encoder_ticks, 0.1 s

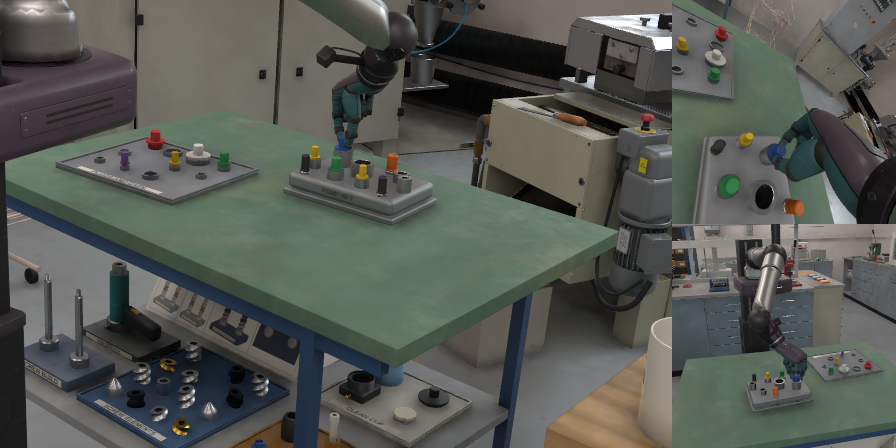R joints 3 84 -34 44 -95 -63 75, 736 -66 89, 2 3 -100, 61 79 4, 6, tips 15 31 124, 16 60 125, 7 45 63, -10 43 56, -22 42 51. Torso joints 877. Base. Camera -863 -917 621, 82 44 -36, 49 -87 7
2085,3007,1657,2545,967,1334,2905,6,15,31,124,16,60,125,7,45,63,-10,43,56,-22,42,51,877,0,0,2048

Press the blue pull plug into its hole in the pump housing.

2087,3010,1657,2540,967,1334,2907,10,15,28,124,17,62,125,6,45,63,-11,44,55,-22,42,51,877,0,0,2048
